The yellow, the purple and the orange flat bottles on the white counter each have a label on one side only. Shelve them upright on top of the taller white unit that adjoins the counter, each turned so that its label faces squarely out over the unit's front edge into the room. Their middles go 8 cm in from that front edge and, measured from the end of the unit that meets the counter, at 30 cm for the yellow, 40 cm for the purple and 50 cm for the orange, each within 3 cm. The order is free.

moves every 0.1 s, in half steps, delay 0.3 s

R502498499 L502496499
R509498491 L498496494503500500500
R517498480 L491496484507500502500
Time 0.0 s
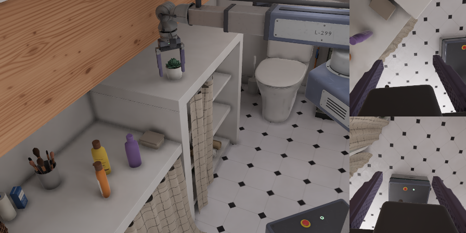C535 R594653638500600500596500530080e609590618 L486653540500600500595500530080e508590528

R536498454 L478496467511500505500
R553498430 L464494447516500505500
R572498405 L451492429523500508500
R583498390 L444488417529500509500
R589498381 L441484412530500510500
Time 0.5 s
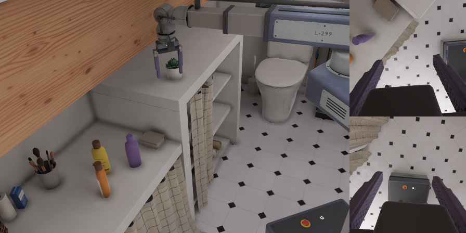C535 R599653632500600500596500530080e612590614 L483653535498600505595500530080e507590523

R590498380 L437480410530500510500
R592498378 L436478408530502510500
R592498378 L436474408529502509500
R586498388 L437472407529500509500
R577498399 L437470407527500510500
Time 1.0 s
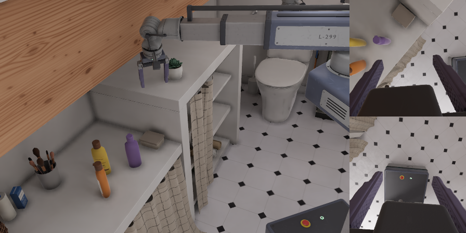C535 R619653604500600500596500529080e632590587 L468650515491595529596500530080e499590495

R559498422 L437468407527500510500
R541500448 L437466407527500510500
R524500472 L437462407526500508500
R512500489 L438460404526500508500
L434458400526500508500
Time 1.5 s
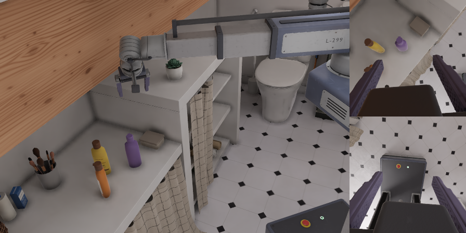C535 R637653579500600500596500530080e651590560 L451643491485584551596500529080e487590463

L433456398526500508500
L432454403526500508500
L436456413525500507500
L446462433519500506500
L460472455514498505500
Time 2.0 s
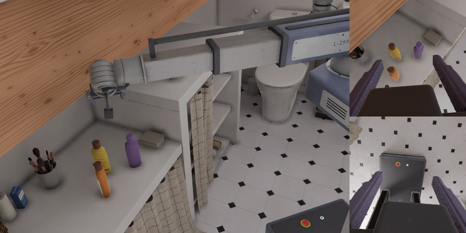C535 R639653577500600500596500529080e654590557 L435634466479569569596500529080e474590432

L476482478
L491490491
L500494500500500500500
L502496503500500500500
hold
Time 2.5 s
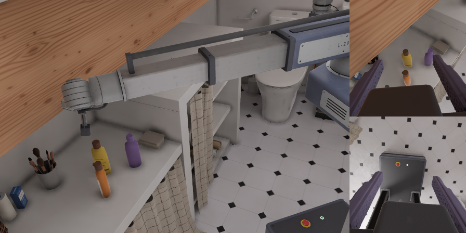C535 R639653577500600500596500530080e654590557 L424627453476559577596500529080e463590413

L501496502
hold
L501498502
R501506502 L502502503
R501512502e500514500 L502510503e500514500
R501520502e500522500 L503518500e500522500
R501526502e500528500 L503524500e499528498
R501534502e500536500 L501530502e499536498
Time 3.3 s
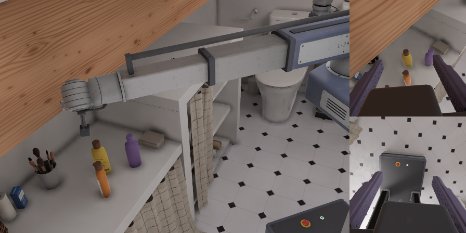C535 R639653577500600500596500530080e654590557 L423628453476559577596500529080e462590413

R501542502e500542500 L501538502e498542501
R501548502e500546500 L501544502e498546501
R503554500e502548499 L502550503e500548503
R503558500e502548499 L502556503e498548504
R503560500e500548500 L503556500e498548504
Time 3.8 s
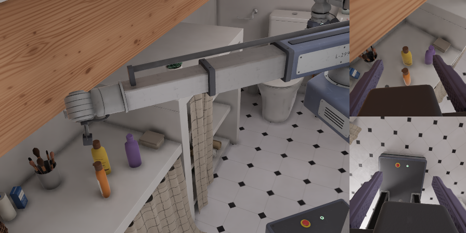C535 R639662577500600500596500530080e654598557 L423636453476559577596500529080e462598412

R502560503e500548500 L503554500e498548501
R501560502e500548500 L503552500e498548501
R501562502e500548500 L501552502e498548501
R501562502e500548500 L501552502e498548501
R501560502e500548500 L501550502e498548501
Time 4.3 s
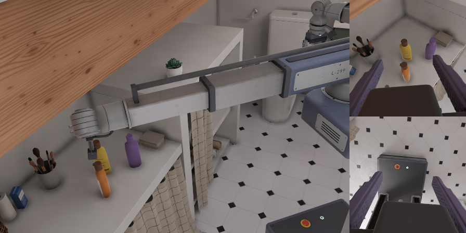C535 R639674577500600500596500530080e654610557 L424649453477560576596500529080e462610413

R501560502e500548500 L501550502e500548500
R501560502e500548500 L501550502e500548500
R501560502e500548500 L503550500e500548500
R503560500e500548500 L503550500e500548500
R503562500e502548499 L503552500e500548500
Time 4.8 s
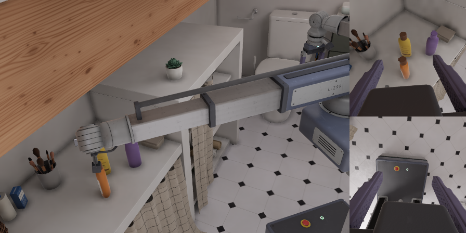C535 R639687577500600500596500530080e654623557 L423662453477560576596500529080e462623413

R501562502e500548500 L501552502e498548501
R501560502e500548500 L501550502e498548501
R501560502e500548500 L501550502e498548501
R501562502e500548500 L501550502e500548500
R501562502e500548500 L501552502e498548501
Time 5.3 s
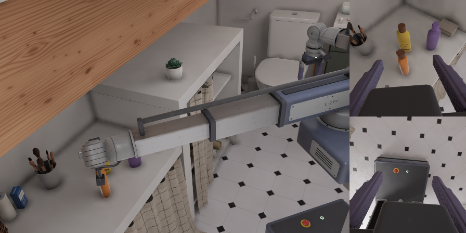C535 R639699577500600500596500530080e654635557 L424675453477560576596500529080e462635413

R501562502e500548500 L501552502e498548501
R503562500e502548499 L503552500e498548501
R503562500e502548499 L503550500e500548500
R501562502e500548500 L503550500e500548500
R501562502e500548500 L501550502e498548501
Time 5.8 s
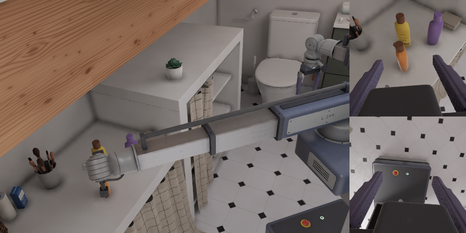C535 R639712577500600500596500530080e654648557 L423687453477560576596500529080e462648413

R501560502e500548500 L501548502e498548501
R501562502e500548500 L501550502e498548501
R501562502e500548500 L501552502e498548501
R501560502e500548500 L501552502e498548501
R503560500e502548499 L501550502e500548500
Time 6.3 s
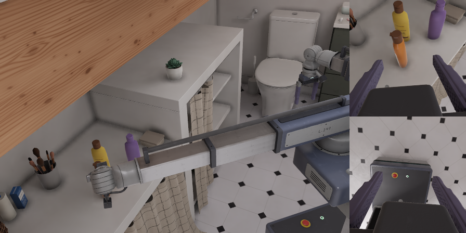C535 R639724577500600500596500530080e654660557 L424699453477560576596500529080e462660413

R503560500e502548499 L503550500e500548500
R501562502e500548500 L503550500e500548500
R501560502e500548500 L501550502e500548500
R500560500e500548500 L501550502e498548501
R500556500e500548500 L501546502e499548498
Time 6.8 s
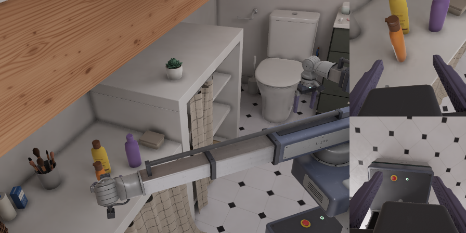C535 R639737577500600500596500530080e654673557 L424712453477560576596500529080e462673413

R501550502e500548500 L501540502e499548496
R501542502e500542500 L500534500e499542496
R501530502e500532500 L501524502e500532497
R501518502e500518500 L503514500e499518498
R501510502e502510499 L503506500e500510500
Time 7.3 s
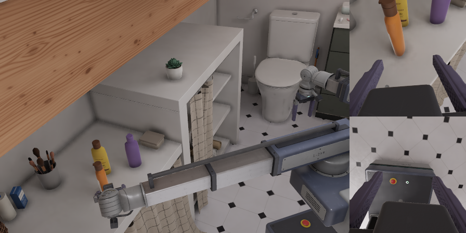C535 R639749577500600500596500530080e654685557 L424724453476559577596500529080e462685413

hold
hold
L501496502
R502506499e502508499 L501504502e498508501
R502522499e502522499 L501518502e498522501
R501540502e500538500 L501536502e498538501
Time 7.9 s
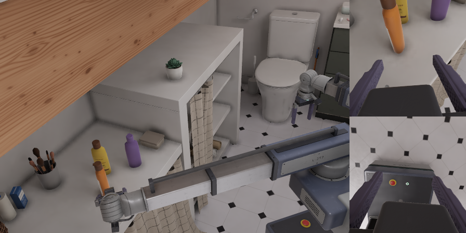C535 R639753577500600500596500530080e654690557 L424727453476559577596500529080e462690412

R501550502e500548500 L501546502e498548501
R501548502e500548500 L501546502e500548500
R501536502e500538500 L501534502e500538500
R501518502e500518500 Le499518498
Re500504500
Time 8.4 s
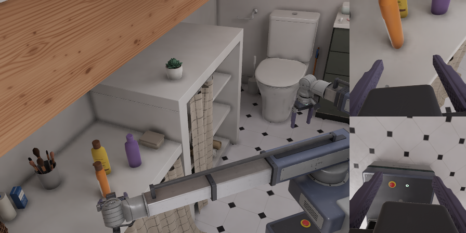C535 R639759577500600500596500530080e654696557 L424734453476559577596500529080e462696413

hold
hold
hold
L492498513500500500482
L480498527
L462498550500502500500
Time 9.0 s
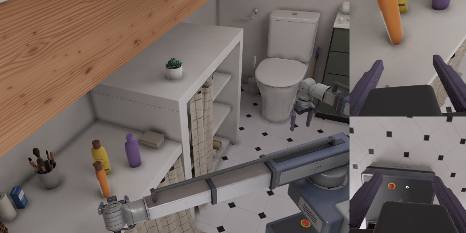C535 R639764577500600500596500530080e654701557 L424738453476559577596500529080e462701413

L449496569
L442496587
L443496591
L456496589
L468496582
